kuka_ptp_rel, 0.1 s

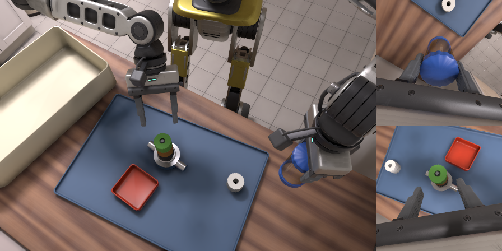R joints 91 30 -95 116 -124 73 72, 471 -29 980, 54 19 -82, 34 -94 0, 64. L joints 94 45 -79 76 -90 104 131, 522 292 1052, 0 0 -100, -98 -17 0, 59. Torso joints 415. Base. Camera 749 144 1590, -41 -15 -90, -26 96 -4

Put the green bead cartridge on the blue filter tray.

R: PTP_REL {A1 -1.04, A2 -0.98, A3 -0.46, A4 -2.17, A5 -0.93, A6 -1.12, A7 -0.60}
L: PTP_REL {A1 0.01, A2 0.03, A3 0.01, A4 0.06, A5 0.01, A6 0.01, A7 0.04}
L: GRIP(49.7)
